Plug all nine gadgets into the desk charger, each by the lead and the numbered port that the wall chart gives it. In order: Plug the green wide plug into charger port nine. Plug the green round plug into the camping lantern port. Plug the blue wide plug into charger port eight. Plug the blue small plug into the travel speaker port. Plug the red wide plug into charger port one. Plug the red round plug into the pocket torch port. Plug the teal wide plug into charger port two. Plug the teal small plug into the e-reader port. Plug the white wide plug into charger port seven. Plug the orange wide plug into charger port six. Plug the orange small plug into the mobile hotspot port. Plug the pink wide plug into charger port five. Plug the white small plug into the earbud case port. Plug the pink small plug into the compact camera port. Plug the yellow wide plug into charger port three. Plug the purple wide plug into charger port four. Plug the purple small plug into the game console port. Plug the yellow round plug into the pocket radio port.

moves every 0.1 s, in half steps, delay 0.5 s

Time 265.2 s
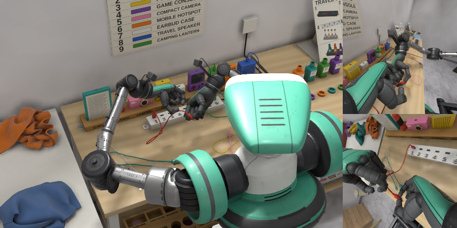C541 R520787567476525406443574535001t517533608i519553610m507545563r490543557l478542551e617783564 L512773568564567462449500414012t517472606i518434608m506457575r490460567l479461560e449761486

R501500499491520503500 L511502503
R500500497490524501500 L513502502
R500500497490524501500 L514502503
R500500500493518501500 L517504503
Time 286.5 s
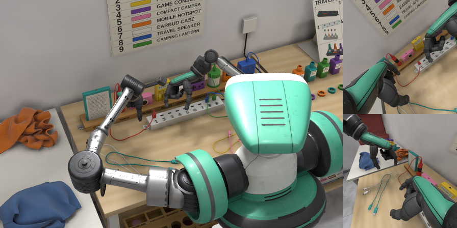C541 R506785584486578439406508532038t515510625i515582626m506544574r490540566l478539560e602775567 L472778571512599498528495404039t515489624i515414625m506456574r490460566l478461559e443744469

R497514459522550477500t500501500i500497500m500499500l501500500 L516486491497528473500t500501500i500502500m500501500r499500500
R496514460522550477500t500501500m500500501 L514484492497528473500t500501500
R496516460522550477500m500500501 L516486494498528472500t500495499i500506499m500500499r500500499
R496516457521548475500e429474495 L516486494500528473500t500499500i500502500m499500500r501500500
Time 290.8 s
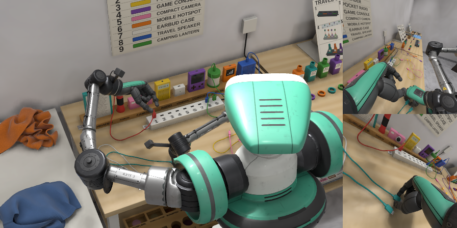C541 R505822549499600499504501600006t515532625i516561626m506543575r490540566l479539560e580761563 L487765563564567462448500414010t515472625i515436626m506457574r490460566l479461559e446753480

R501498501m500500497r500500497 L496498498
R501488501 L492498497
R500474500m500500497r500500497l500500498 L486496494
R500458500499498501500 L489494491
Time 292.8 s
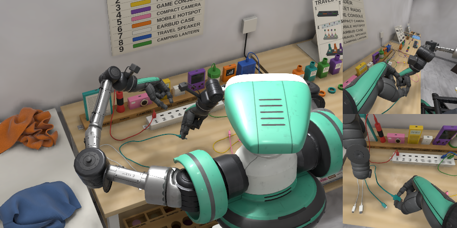C541 R513797559461573444482554582004t515533624i516559625m506545563r490542556l478542551e620764572 L500761562563567461448500415010t515472625i515436626m506457574r490460566l479461559e445752480

R516482523461494531500 L528526512
R514486517468496524500 L522522509
R508490512478496518500 L515514508e503498506
R505496506487498509500 L510508505
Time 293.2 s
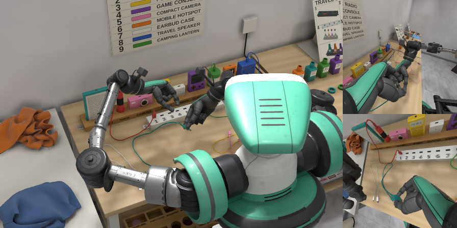C541 R517791565450540423463571561004t515533624i516559625m506545563r490543556l478542551e632771568 L505766564564567461448500415010t515472625i515436626m506457574r490460566l479461559e446754482

hold
L503500500
hold
hold
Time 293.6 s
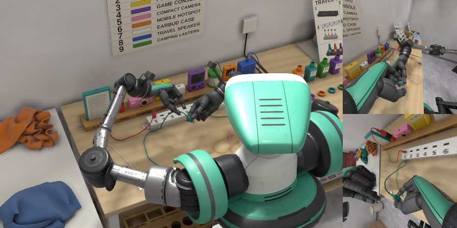C541 R520786570448507415446575539004t516533624i516559625m506545563r490543556l478542551e635779564 L511771567563567461448500415010t515472625i515436626m506457574r490460566l479461559e448756484

hold
L504502502499500499500
R500498500 L510504505499498499500
L518508511496498498500
L522512512494496497500
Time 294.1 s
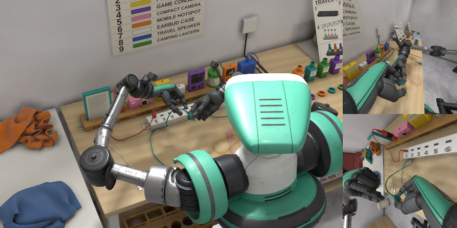C541 R521785571448500414443574535004t516533624i516559625m506545563r490543556l478542551e635780563 L512772567564567462448500414010t515472625i515436626m506457574r490460566l479461559e448756485

L522520515494496497500
L517526512497498497500
L508528509497498497500
L503530503
L503524500
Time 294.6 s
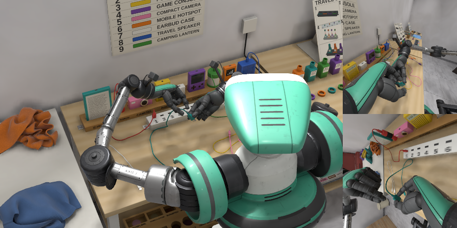C541 R521785571448500414443574535004t516533624i516559625m506545563r490543556l478542551e635780563 L514773568564566461449499414010t515472625i515436626m506457574r490460566l479461559e448756486

L504520496
L506514495
L504508496
hold
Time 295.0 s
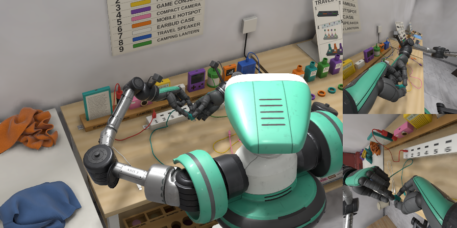C541 R521785571448500414443574535004t516533624i516559625m506545563r490543556l478542551e635780563 L518778571567563460450498413010t515472625i515436626m506457574r490460566l479461559e450759489

hold
L501500499m500499501
hold
L501500499
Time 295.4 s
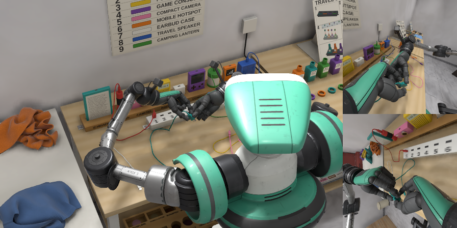C541 R521785571448500414443574535004t515533624i516559625m506545563r490543556l478542551e635780563 L518782571567563461451498413010t515472625i515436626m506457574r490460566l479461559e450761488

Lm500500502
hold
hold
hold
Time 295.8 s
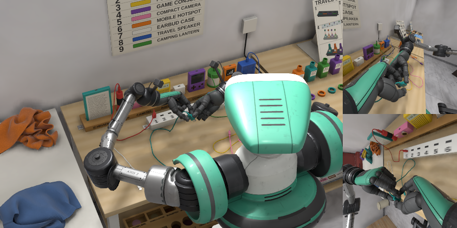C541 R521785571448500414443574535004t515533624i516559625m506545563r490543556l478542551e635780563 L518783571567563461451498413011t515472625i515436626m506457574r490460566l479461559e450761488

hold
Lm499500500
Rt503513497i501489497
hold
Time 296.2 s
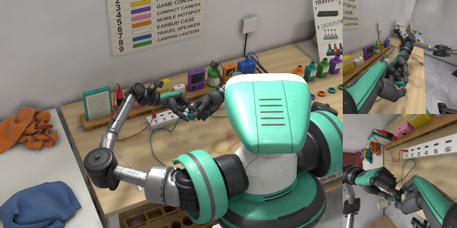C541 R521785571448500414443574535004t515533624i516559625m506545563r490543556l478542551e635780563 L518783571567563461451498413011t515472625i515435626m506456575r490460566l479461559e450761488

Lt500497500i500504500
L504500499507500502500t500494500i500506500
L506498497514498503500i500507500m501500500
L504498496513498505500t500495500i501507500
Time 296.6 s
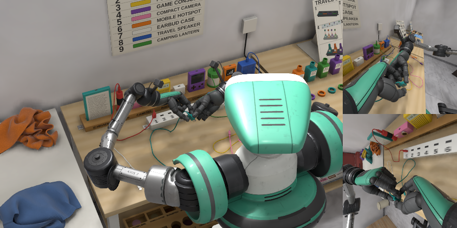C541 R521785571448500414443574535004t515533624i516559625m506545563r490543556l478542551e635780563 L518783571567563461451498413011t515472625i515435626m506456575r490460566l479461559e450761488

Lt500495500i501507500
Lt500495500i501507499m500500501
Lt500497499
Lt501491497i502512496m500500499r500500498l500500499
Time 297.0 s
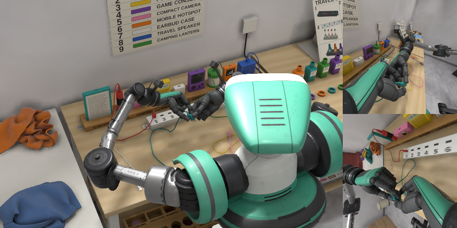C541 R521785571448500414443574535004t515534625i515560626m506545563r490543556l478542551e635780563 L519783571567564462451499413006t515469625i516438626m506457574r490460566l479461559e450761488

Lt501487496i502515495m500500497r500500497l500500497
Rt505513496i502488496 Lm500500497l501500497
Lm500500497r500500497
Lm500500497r500500497l501499498
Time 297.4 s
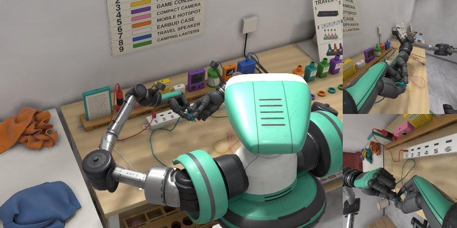C541 R521785571448500414443574535004t514534625i516560626m506545563r490543556l478542551e635780563 L519783570566567466452503412000t515465625i516444627m507457574r490460566l479461559e449761486

Lm500500497l500500498
Lm500500497r500500497l500500498
Lm500500497l500500498
Rt502510497i501491497 Lm500500497r500499497l500499498
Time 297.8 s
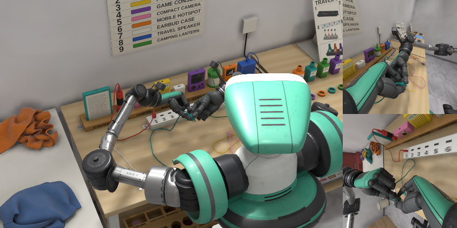C541 R521785571448500414443574535004t515534625i516560626m506545563r490543556l478542551e635780563 L519783570566567466452503412000t515464625i516445626m507457571r490460563l479461557e449761486

Rt501504499i501496499
Rt500499500i500501500 Lm500499498r499499498l500499498
Ri500501500
Rt501499500i500502500
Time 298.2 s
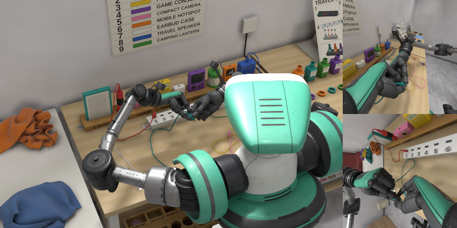C541 R521785571448500414443574535004t516534625i516560626m506545563r490543556l478542551e635780563 L519783570566567466452503412000t515464625i516445626m507457567r491460560l479460554e449761486

Rt501498500i500502500 L500500500m500499499r500499499l500499499
Rt500495500i499505500m500500501r500500501l500500501 Lt501490497i502511496
Rt500495500i499505500m500498504r500499502l500498504 Lt501493498i502508498m500500501r500499501l500500501
Rt500497499m500497505r500498506l500499503 Lm500501503r500500502l501501502
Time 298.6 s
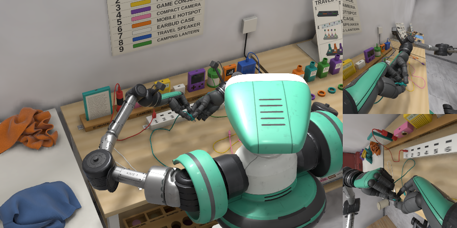C541 R521785571448500414443574535006t515532625i516560626m506545563r490543556l478542551e635780563 L519783570566567466452503412000t515464625i516445626m507456564r490459557l479459552e449761486

Rm500500505r500499504l501498505 Lm500501504r500500503l501501503
Rm500500504l501500503
Rm500500504r500500502l500500503
Rm500499503l500500502
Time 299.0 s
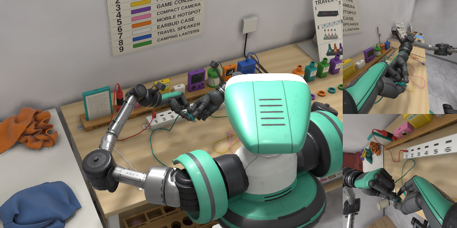C541 R521785571448500415443574535010t515530625i515564626m506545563r490543556l478542551e635780563 L519783570566567466452503413000t515464625i516445626m507455563r490458556l478458551e449761486

Rm500500502r500500502
Rm500501502r500500502l501500501
Rr500500502l501500501
Rr500500502
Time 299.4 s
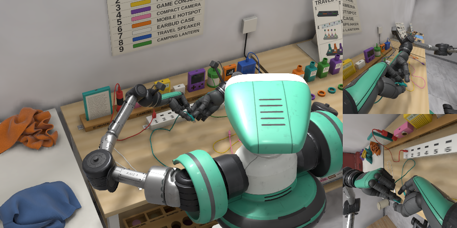C541 R521785571448500414443574535014t515527624i515568626m507543569r490541561l478540556e635780563 L519783570566567466452503413000t515465625i517446627m507456566r490458559l479459554e449761486

R503502500m499501501l500499501
R506504500r500499501
R514508503m500500501
R521510508 Lt502492498i500507498m500500501r500501501l500501501
R532514520 L497500503500496503500
R539514530e521494497 L493502507501490507500
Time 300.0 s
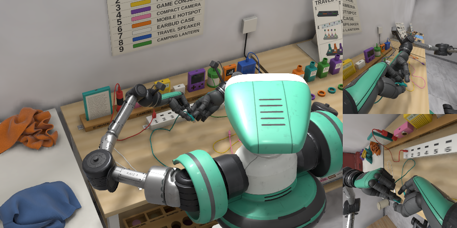C541 R521785571448500414443574535014t515527624i515568626m507543573r490541565l479540559e635780563 L519783570566567466452503412000t515465625i517446627m507456567r490458559l479459554e449761486

R543512537503498500500e518490499 L487504515501482516500e492476494
R542508540510498499500 L479506522501476524500
R533498530518496499500 L473508530500468533500
R521494516528494498500 L472512532500464538500
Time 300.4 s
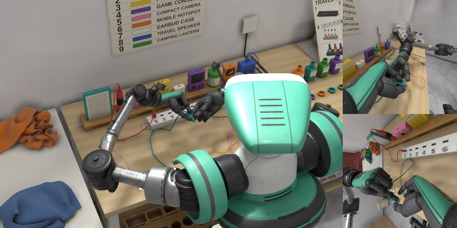C541 R523787572448500414443574535014t515527624i515568626m506543574r490540566l478539560e636781563 L519783570566567466452503412000t515465625i517446626m507456567r490458560l479459554e449761486

R509488497537492499500 L470512536501460540500t502491498
R502486487543492496500 L470512536501460540500t502490497i501509497r500499499l501499499
R498484480545492496500 L472512537501460540500t502489497i501510497m500500499
R495484480547492497500 L472512537501460540500t502488496i502511496m500500498r500499498l500499498
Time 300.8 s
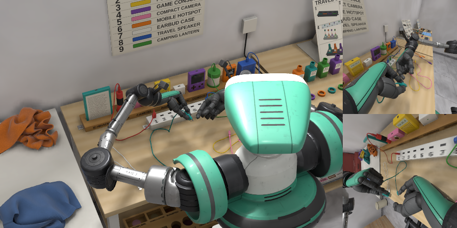C541 R531790579449502414443574536014t515527624i515568626m506543574r490540566l478539560e640779562 L516784574562573473462498408000t515465625i516446626m506456568r490459560l478460555e448757485

R497484479545490499500 L472514537501460540500t502487496i502512496m500500497r500499497e519462535
R495484477544490497500 L472514537500460541500i502513496m500500497l500499498
R495484477545492496500 L472514540500462538500t502487496m500499498
R495484477545492496500 L472516543500466535500i502514495m500499498r499499499
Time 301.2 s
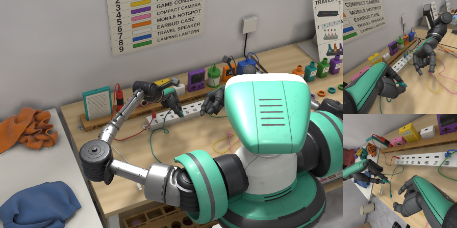C541 R534789580453524415442564550014t515527624i515568626m506543574r490540566l478539560e643776563 L510788581546588487489492401000t515465625i516446626m506456568r490459560l479460555e448749486

R495484477545492496500 L471520548500474527500l500500499
R497484476545490496500 L473524553501480521500
R497486476545490496500 L474530551
R497486476544492497500 L479534545500496506500e526510531
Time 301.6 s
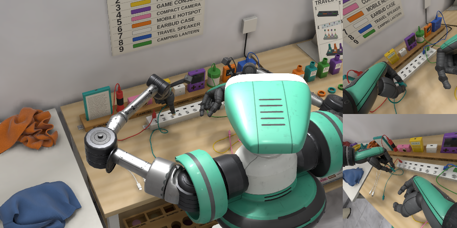C541 R533787576459551424439546564014t515527624i515568626m506543574r490540566l478539560e645771564 L503791589522597497519493402000t515464625i516445627m507456565r490457557l478459552e451742493

R495486477540492499500 L483534532500498503500
R498488480534494498500 L489530521
R499492484526496498500 L497524511t501488496i502512496r500500499
R499496490518496499500 L498516504t501492498i501508498m500500501
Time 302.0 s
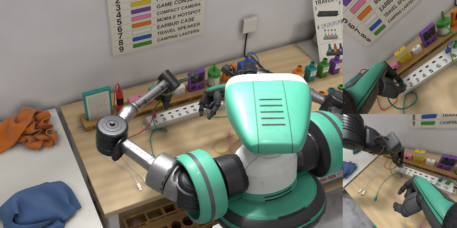C541 R533784572465574442436526572014t515527624i515568626m507543574r490540566l478539560e646768564 L496795599503600500538499408000t515464625i516446626m507455563r489457556l478458551e458741503

L500508500t501493498m500501502r500501501l501501502
Lm500501503r500501503
R501498499500500500500 L501500499m500501503r500501503l501501503
Lt501492498
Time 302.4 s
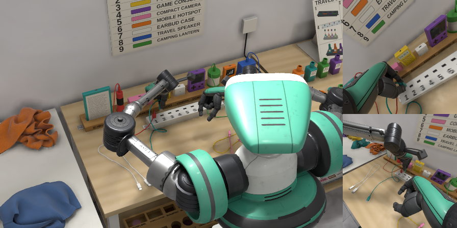C541 R532782568469588463432506573014t515527624i515568626m506543574r490540566l478539560e646765565 L493801607501600500540500409000t515464625i516446626m507455563r489457556l478458551e462743507

hold
R500500500
L501502499501496499500
L504508499507486496500
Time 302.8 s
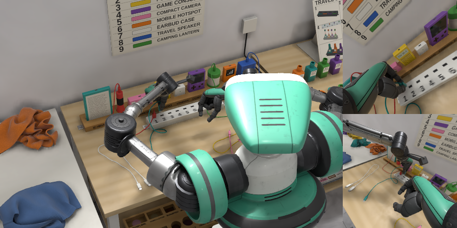C541 R532782567469590470430500572014t515527624i515568626m506543574r490540566l478539560e646765565 L492803607501600500540500409000t515465625i516445627m507456565r490458558l478459552e463744508

L506512500510482496500
L506514500506488497500
L504512502
L501510501500498500500
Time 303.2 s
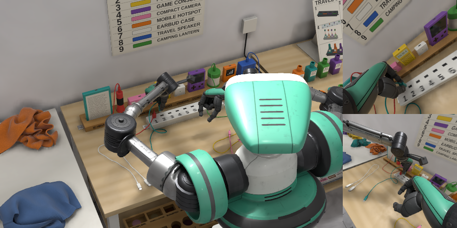C541 R532782567469590470431500572014t515527624i515568626m506543574r490540566l478539560e646765565 L492803607501600500540500409000t515465625i516445626m507456567r490458559l479460554e463744508

L500506500
hold
hold
hold
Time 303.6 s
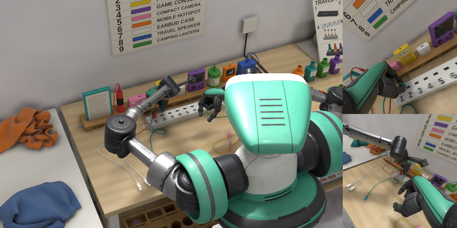C541 R532782567469590470431500572014t515527624i515568626m507543574r490540566l478539560e646765565 L493806607503600505549503413000t515465625i516445626m507456567r490458559l479460554e463746508

hold
hold
L500502500501498499500t500491497m500500501r500501501
L500504500501496499500i502509497r500501500
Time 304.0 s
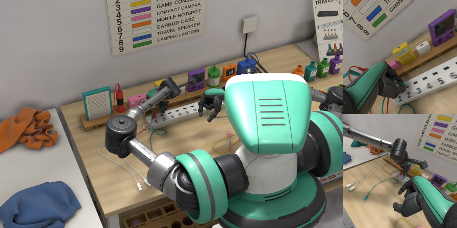C541 R532782567469590470431500572014t515527624i515568626m507543574r490540566l478539560e646765565 L494807607503600505549503413000t515465625i516445626m507456567r490458559l479460554e463747508

L500506500501496499500t501490497m500500499r500500499
L500506500500496500500t501491498i502510497l500500499
L500508500
L500510500500498500500
L500512500
L500514500500498500500t501490497i501511496
Lt501489497i501513496m500499499r500499499l500499499
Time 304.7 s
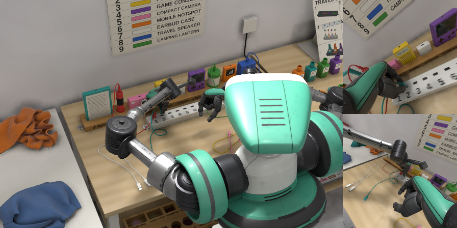C541 R532782567469590470431500572014t515527624i515568626m507543574r490540566l478539560e646765565 L494808608503600506551503414000t515464625i517445626m507456567r490458559l479460554e463747508

L500512497t501487496i502514495m500499498r500499498
R499500501 Lt502486496i503515495m500499498r500499498l500499498
Lt502485495i503517494
Lt502483494i502518493m500500499
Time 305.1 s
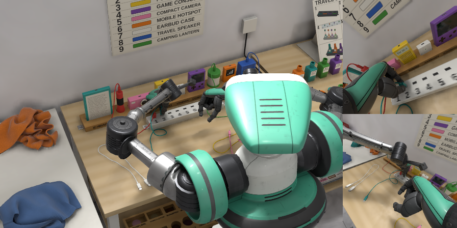C541 R532782567469590470431500572014t515527624i515568626m506543574r490540566l478539560e646765565 L494809608503600506552504415000t515464625i517445627m507456566r490458559l478460553e463748509

Lr500500499
Lm500500499
L499510499499498499500t504477491i505524490
L497510497502494496500t504470487i506531485
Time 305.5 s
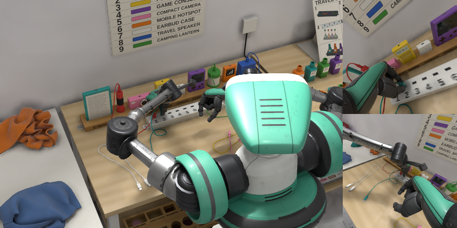C541 R532782567469590470431500572014t515527624i515568626m506543574r490540566l478539560e646765565 L494810608503600506553504415000t514464625i517445627m507455564r490457557l478458552e464748509

L497512497502492496500i506532484
L497516497e499500499
Re501492501 L499520499t505470486
L499524499499500499500
